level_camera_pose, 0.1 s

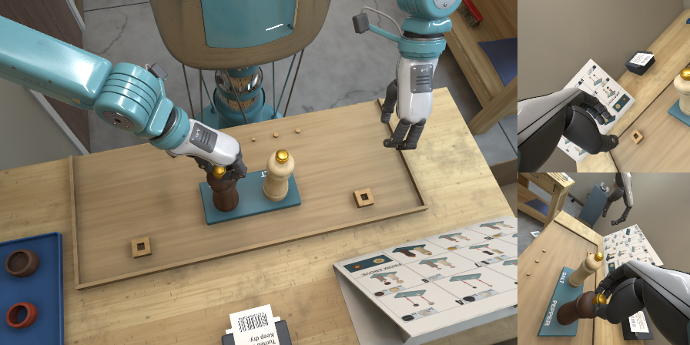R -48 616 283, 0 100 0, 98 0 -22, 16, tips 12 32 124, 24 61 125, 6 64 125. L 249 571 342, 0 100 0, -13 0 99, 31, tips 15 -24 124, 24 -70 125, 7 -70 125. Base. Camera 819, 3 91 41, 100 -4 0
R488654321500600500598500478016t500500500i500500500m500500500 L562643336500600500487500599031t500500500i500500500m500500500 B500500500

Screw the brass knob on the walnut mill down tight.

R488654321500600500593500462000t509521493i498491497m500488495 Lt501500500
